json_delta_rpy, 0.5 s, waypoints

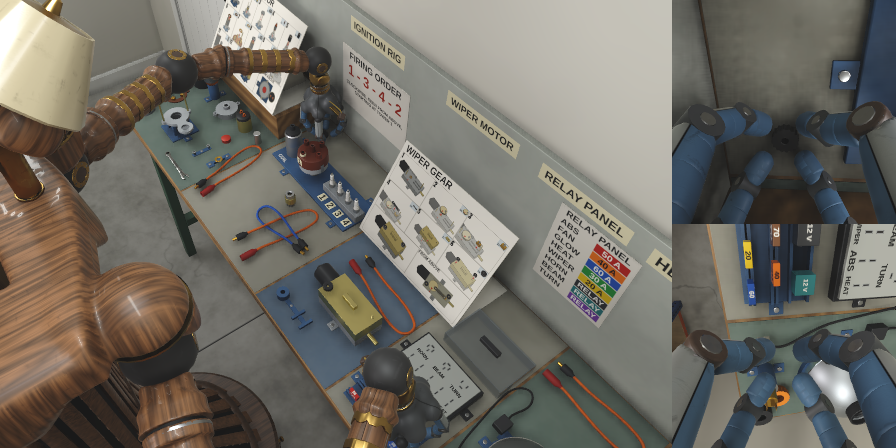R 427 -513 158, 19 -15 -97, 68 -70 24, 30, tips 0 -25 179, 25 0 179, 0 25 179, -25 0 179. L 865 435 23, 5 0 -100, -71 -70 -4, 37, tips 0 28 179, 28 0 179, 0 -29 178, -28 0 179. Base. Camera 76 -760 1338, 35 51 -78, 81 -58 -1

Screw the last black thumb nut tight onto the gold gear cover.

{"right": {"position": {"x": -0.1, "y": 0.1, "z": 0.1}, "thumb": {"thumb_x": 0.0, "thumb_y": 0.2, "thumb_z": -0.1}, "index": {"index_x": -0.7, "index_y": 0.4, "index_z": 0.1}, "middle": {"middle_x": -0.6, "middle_y": 0.1, "middle_z": -0.2}, "ring": {"ring_x": -0.7, "ring_y": -0.1, "ring_z": 0.3}}, "left": {"position": {"x": -0.1, "y": 0.1, "z": -2.9}, "rotation": {"roll": 0.0, "pitch": -0.1, "yaw": 0.0}, "grip": 0.15, "thumb": {"thumb_x": 0.0, "thumb_y": -4.0, "thumb_z": 0.0}, "index": {"index_x": -5.0, "index_y": 0.0, "index_z": 0.0}, "middle": {"middle_x": 0.0, "middle_y": 4.0, "middle_z": 0.0}, "ring": {"ring_x": 5.0, "ring_y": 0.0, "ring_z": 0.0}}, "base": {"forward": 0.0, "left": -0.1, "turn_left": 0.0}}
